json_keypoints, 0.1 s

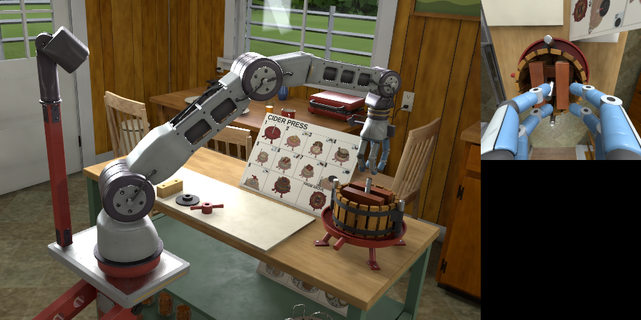R 905 -361 247, 0 -2 -100, 100 2 0, 28, tips 18 -22 146, 18 21 146, -18 21 146, -18 -21 146. Base. Camera -370 -894 759, 73 59 -36, 64 -77 4
{"arm": {"points": [905.2, -357.8, 366.7, 881.7, -361.1, 246.7, 929.2, -360.0, 246.8], "thumb": [18.5, -22.1, 146.5], "index": [18.4, 21.4, 146.1], "middle": [-18.4, 20.7, 146.0], "ring": [-18.4, -21.3, 146.0]}, "base": [0.0, 0.0, 0.000]}

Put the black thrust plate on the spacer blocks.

{"arm": {"points": [888.2, -305.5, 364.3, 863.9, -308.5, 244.3, 912.3, -307.4, 244.3], "thumb": [18.6, -22.9, 146.6], "index": [18.4, 22.4, 146.4], "middle": [-18.4, 22.0, 146.3], "ring": [-18.4, -22.3, 146.2]}, "base": [0.0, -0.1, 0.000]}
